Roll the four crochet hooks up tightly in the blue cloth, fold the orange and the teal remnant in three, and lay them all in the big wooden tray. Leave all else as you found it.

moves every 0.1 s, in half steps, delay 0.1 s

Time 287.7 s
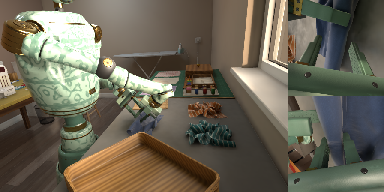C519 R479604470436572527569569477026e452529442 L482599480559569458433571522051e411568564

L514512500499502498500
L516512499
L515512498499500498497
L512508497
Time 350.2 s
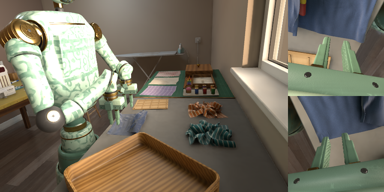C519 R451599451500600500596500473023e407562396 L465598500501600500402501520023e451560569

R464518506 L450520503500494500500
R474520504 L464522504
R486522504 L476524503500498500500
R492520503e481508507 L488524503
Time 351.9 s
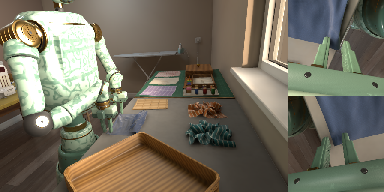C519 R442609452502600499596498473023e397564395 L451609502500600500401500515023e439563573

R498502501
hold
hold
hold
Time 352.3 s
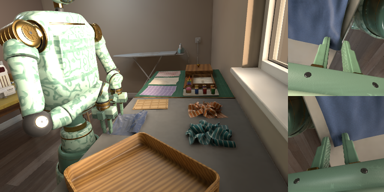C519 R442610452502600499596498473023e397564395 L451610502500600500401500515023e439563573

R500500500 L498500501
R500504500 L498504501
R500506500 L499506498
L500504500501500502500
R502504499500500500496 L500504500501500502495
L502504499
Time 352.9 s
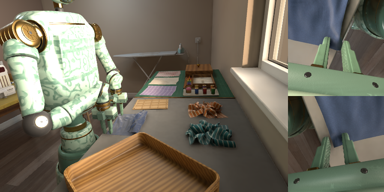C519 R442611452502600499596498473023e397564395 L451611502500600500401500515023e439563573

R502504499500498500495 L503504501500500500495
R503502498 L504502500
R503502498500500500496 L504502500500500500497
R505502497 L506502498
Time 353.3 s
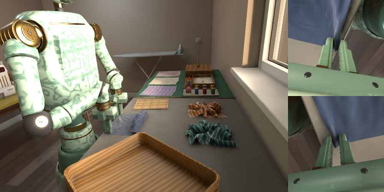C519 R442611452502600499596498473014e397564395 L451611502500600500401500515013e439563572

R505502497500500500497 L506502498500500500497
R506502498 L506502498
R506502498500500500495 L504502500500500500495
L504502500
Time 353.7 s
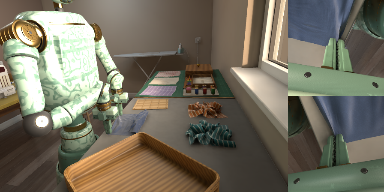C519 R443611451502600499596498473003e397564395 L452611502500600500401500515003e440563572

R503502498
L503502501
hold
hold
R503494498 L503492501
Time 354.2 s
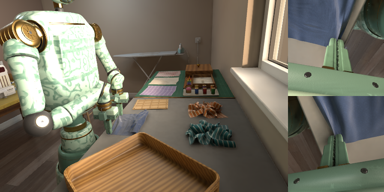C519 R444611451502600500596498473002e398564395 L453611501500600500401500515001e440563572

R506486498499500503500 L504482500500502500500
R507474500500500504500 L508468497500504500500
R509466499 L510460496500504500500
R511464498501500502500 L513456494
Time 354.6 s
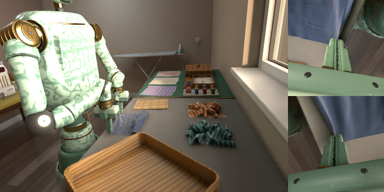C519 R445608451501600500596499473002e400564395 L454607501500600500401500516001e442563572

R512466497 L516456495500502500500
R514466496 L517458494
R516468495 L519460493500502500500e550482490
R517468494 L521460492e566470492
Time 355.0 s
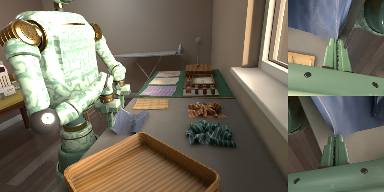C519 R448600450500600500596500473002e404562394 L457598500500600500402500518001e448561570

R519470493e537478484 L523462492501504502500e572462495
R523470492e544468477 L528464492e570458494
R525472491e542470481 L531464490500502500500e564458493
R525474491e533478489 L534468490500502500500e555460494
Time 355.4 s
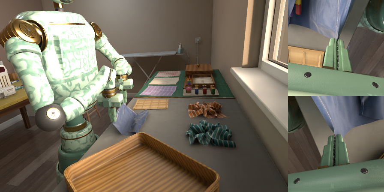C519 R452593449500600500596500473002e412557391 L462589498500600500402500520001e463554568

R525476491e526484493 L533472489500504500500e542468492
R527480490 L535476488
R529484489500502500500 L535480488500504500500
R531488490 L539482487500504500500
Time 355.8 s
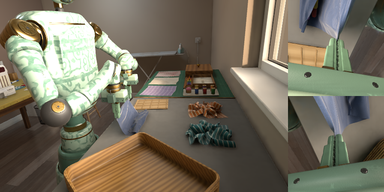C519 R458588447500600500596500473002e418553389 L469583496500600500402500522001e472547566

R534488490 L541484486500504500500
R533490489500502500500 L543488485498504501500
R533492489 L544490487499506498500e507500484
R533496489e508500509 L544494487499506498500
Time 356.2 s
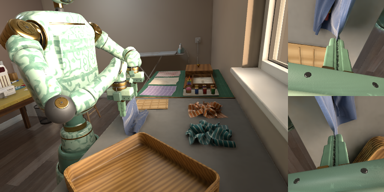C519 R465586444500600500596500472002e423550388 L478580493499600500403499525001e476544563

R533498489499502498500e506502513 L541500486500504500500
R533504489 L541504486500504500500
R533506489 L543508485499506498500
R531508490500502500500 L542512488499506498500
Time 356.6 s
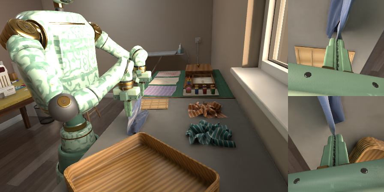C519 R472586442500600500596500471002e424550391 L488580490499600500404499528001e477544558

R531510490 L539516487
R530514491 L537518488500504500500
R527516490499502498500 L535520488
R525518491 L533526489499504498500e486520474
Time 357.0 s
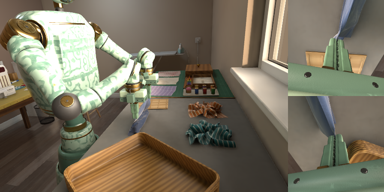C519 R479588440499600500595500470002e426551393 L497583487499600500405499532001e476546554

R523522492502502499500 L531530490499504498500e483524473
R520526494502502499500 L527534490501504497500
R517528494e496514519 L523536492501504497500
R516528495499502498500 L519538493
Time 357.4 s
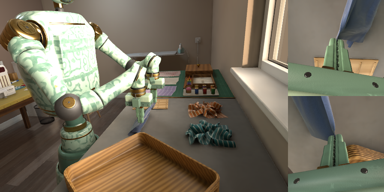C519 R484593438500600500595500469002e426552396 L504590485499600500406499534001e474550548

R511528495 L516538495499502498500
R508526497 L512536497500502500500
R506522498 L507532496500502500500
R503518498 L503524498
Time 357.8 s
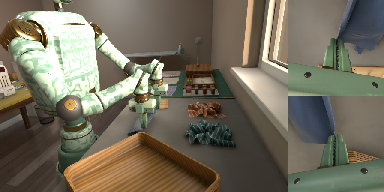C519 R487600437500600500595500468002e425554399 L507598483500600501407499536001e471553545

R502512499 L502516499499502498500
R500506500 L500508500
hold
hold
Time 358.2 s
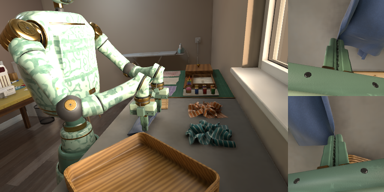C519 R488603437500600500595500468002e425555400 L508602483500600500407500537001e470554544

hold
R497502502 L498504501
R496506505 L496508505
R494512506 L495512508
R494514509 L494514509
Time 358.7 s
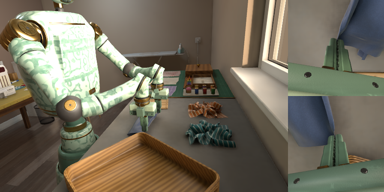C519 R487603437500600500595500468002e425555400 L508603483500600500407500537001e470554545

R492516510 L494518509
R494516509 L494518509498500501500
R494514509501500502500 L494514509
R494510506 L495512508
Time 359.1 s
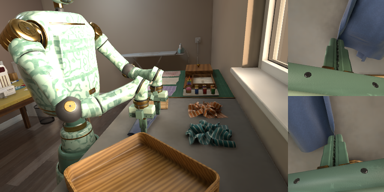C519 R486607439500600500595500468002e424556402 L507607485500600500407500537001e468555546

R496508505 L498508504
R498506504500500500513 L497506502500500500513
hold
R498500501
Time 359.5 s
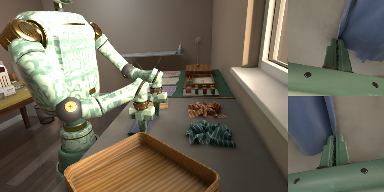C519 R485609440499600500595501468015e423557402 L506609486500600500407500537010e467556547

hold
hold
hold
hold
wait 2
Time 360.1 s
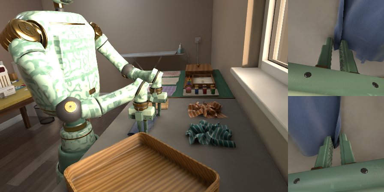C519 R485609440499600500595501468015e423557402 L506609486500600500407500537014e467556548

hold
hold
hold
hold
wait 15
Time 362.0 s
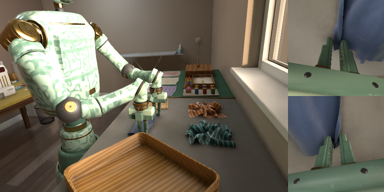C519 R485609440499600500595501468015e423557402 L506609486500600500407500537014e467556548

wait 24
R500498500 L500498500
R500494500 L500494500
R500490500500500500503 L500490500500500500503
R500482500 L501482502
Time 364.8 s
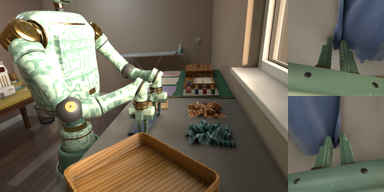C519 R485608440499600500595501468016e423557402 L506608486500600500407500537014e467556548

R499472503500500500508 L501472502501500502510
R499466510 L500466504500498507500
R499464517502498499508 L499464506499496513516
R494464532 L498468508497496521500
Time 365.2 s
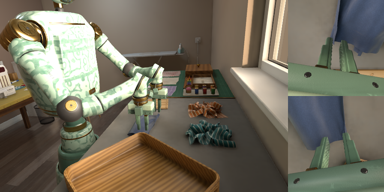C519 R485602441500600500595500468034e424556402 L506603487496600499407497536023e469554548

R488468545502498499509 L499472513497494525507e516484499
R488476555503498501500 L496478517495494527500
R487482558504498500505e509504532 L496480517495494527505
R490490556 L497482514497494525500
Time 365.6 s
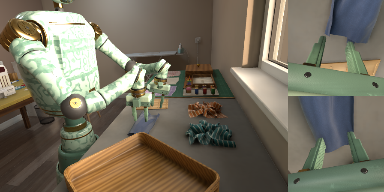C519 R483596451500600502595500470048e427555405 L506597490478598496407481532042e473551548

R494498554502498499504 L496482512499496524504
R497504552502498499500 L493484511502498525500
R498506553503498501503 L493486511502498522500
R498510549 L493488507501498521500
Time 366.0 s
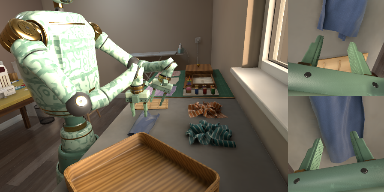C519 R482596463501600504596500471055e429556412 L505593492461592495412464530046e477546549

R500512540502498499500 L493490507501498516503
R500512531 L493492504500498512500
R499508522 L495496503501498509500
R499504510
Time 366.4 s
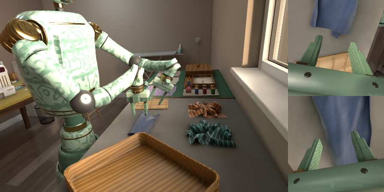C519 R482599471501600505596501472055e430556418 L503592494451587495416454528049e480543549

hold
hold
hold
R500500500
R500504500
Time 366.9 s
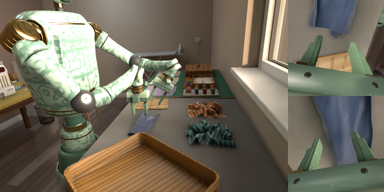C519 R482599472501600505596500472055e430556419 L503592494450586495416453528049e480543548

R500508500
R498510501
R498510501
R500510500
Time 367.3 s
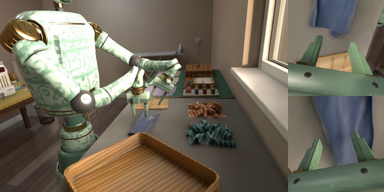C519 R482601472501600505596500472055e430557420 L503592494450586495416453528049e480543548

R500510500
R500510500
R500510500
R500512500
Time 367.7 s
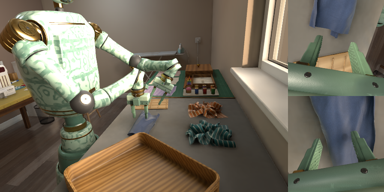C519 R483603472501600505596500472055e429557420 L503592494450586495416453528049e480543548

R498512501
R498510501
R499510498
R499512498
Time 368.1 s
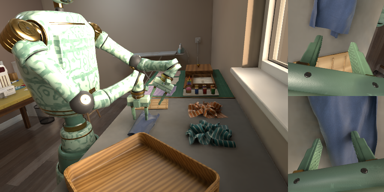C519 R483606472501600505596500472055e429557420 L503592494450586495416453528049e480543548

R500512500501500497500
R498510501
R498508501
R500508500
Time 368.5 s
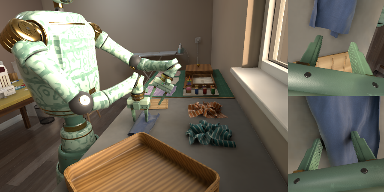C519 R482609472502600505596499472055e428558420 L503592494450586495416453528049e480543548

R500506500
R500502500
hold
hold
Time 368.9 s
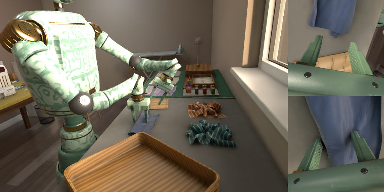C519 R483610472502600505596500472055e428558420 L503592494450586495416453528049e480543548

R498498501501500502497
R496498500
R496500500498502501497
R496500500
R497498502500500500497
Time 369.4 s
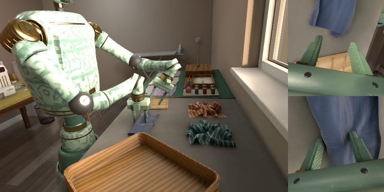C519 R482610472501600505596500471049e428558420 L503592494450586495416453528049e480543548

hold
R496500500500500500497
hold
R497500502500500500497
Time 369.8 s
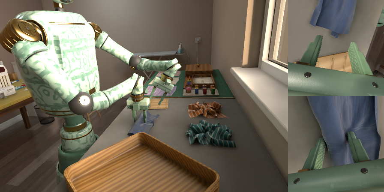C519 R482610472501600505596500471043e428558420 L503592494450586495416453528049e480543548

hold
R498498501500500500497
hold
R497498499500500500497
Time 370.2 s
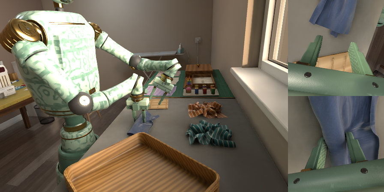C519 R481610472501600505596500471037e427558420 L503592494450586495416453528049e480543548

hold
R500500500500500500497
hold
R500500500500500500497
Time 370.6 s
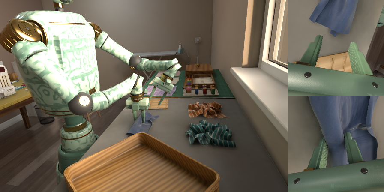C519 R481609472501600505596500471031e427558420 L503592494450586495416453528049e480543548

hold
R498500501500500500497
hold
R498500501500500500497
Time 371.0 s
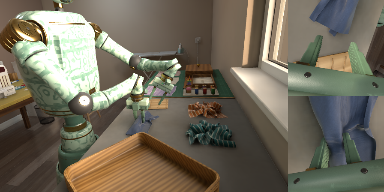C519 R481609472501600505596500471026e427558420 L503592494450586495416453528049e480543548

hold
hold
hold
hold
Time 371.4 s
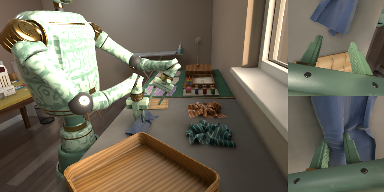C519 R481609472501600505596500471026e427558420 L503592494450586495416453528049e480543548

hold
hold
R499492498 L496500498502500506500
R499484498501498497500 L494498494503500512500
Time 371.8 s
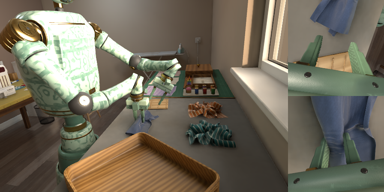C519 R481609472501600505596500471026e427558420 L503592494450586495416453528049e480543548

R500482500498498489500 L491496489503500512500
R501484502494500480500 L489494486504500510500
R501486502494500475500 L485494484504500510500
R498488501493500474500 L487494482505500511500
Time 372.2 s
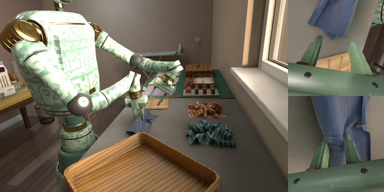C519 R481606472509600503596492472026e426559418 L502591492443582497421445527049e482541545

R497490499491500475500 L487494482504500510500
R500490500492500477500 L485496481504500510500
R498490501494500475500 L484496479503500508500e507490481
R498492501493500474500 L484498479503500508500
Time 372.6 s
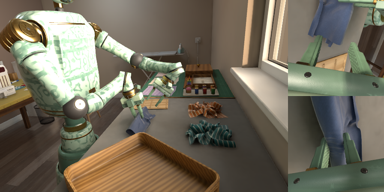C519 R481604472528596497592473473026e423561416 L499590488437577499425439525049e483539540

R498492501493500474500 L484500479502500506500
R498492501494500475500 L485500481502500506500
R498494501494500475500 L483500485502500506500
R498494501491500475500 L481500488502498506500
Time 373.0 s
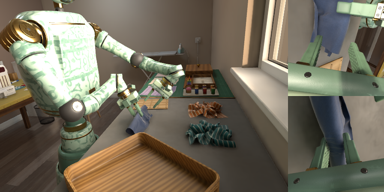C519 R481602472546589492585454475026e420562414 L495590483433574501428434524049e484538535

R497494499491500475500 L477504493502496506500
R498494501494500475500 L473506495
R498496501493500478500 L473506498501496502500
R498496501494500480500 L476506499501496502500
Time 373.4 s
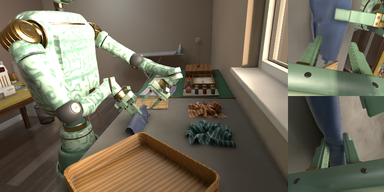C519 R481601472561578488575438478026e417563413 L491591481430571500431431522049e483539535

R498496501496498486500 L479506501
R499496498496498490500 L487504501
R499498498498500494500 L493502500501500502500
hold
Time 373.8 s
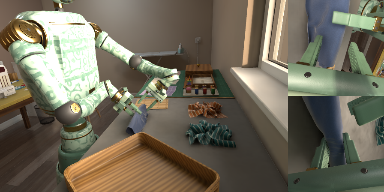C519 R481601472570570485567429481026e416563413 L487593481429571499431431521049e482542538

hold
hold
hold
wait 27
L496504500
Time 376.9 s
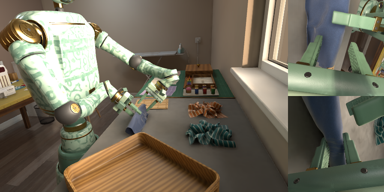C519 R481601472570569485567428480026e416564412 L486593481429570500431430520049e482542538

L490510499
L484516501
L481518500499498498500
L478520499
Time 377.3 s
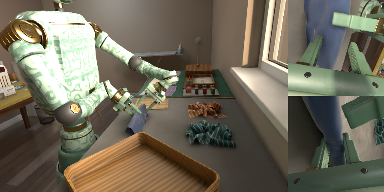C519 R481601472570569485567428480026e416564412 L484595481429570500431430520049e480543538

L478520499
L481516500
L483512499
L488510500
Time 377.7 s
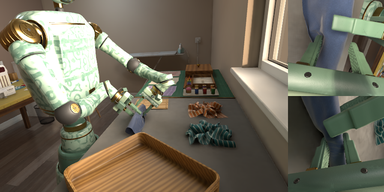C519 R481601472570569485567428480026e416564412 L480599481429570499431431520049e477547539

L491508501500500500497
L496504500
L500502500500500500497
L502502499
